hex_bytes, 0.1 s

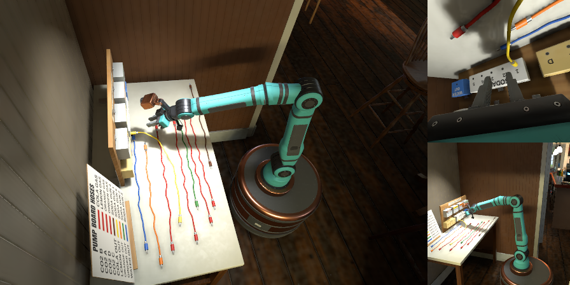R -186 1096 891, -76 64 10, -13 0 -99, 28. Camera 1229, 10 81 58, 99 -12 0

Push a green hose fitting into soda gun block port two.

83575F7E58A78468A4BDC
